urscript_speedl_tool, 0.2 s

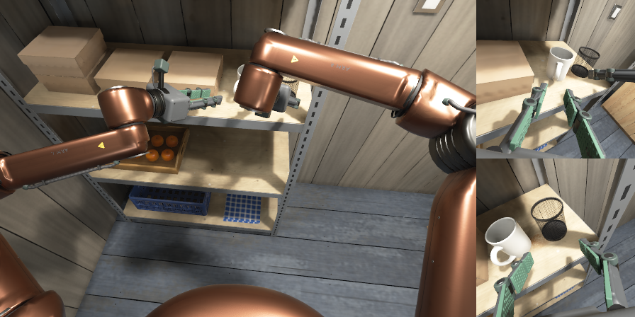R 111 474 565, 28 66 70, 93 0 -37, 93. L -81 467 564, 58 46 67, 75 0 -66, 36. Camera 1034, 0 80 60, 100 0 0

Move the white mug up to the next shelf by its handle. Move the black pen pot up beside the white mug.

halt
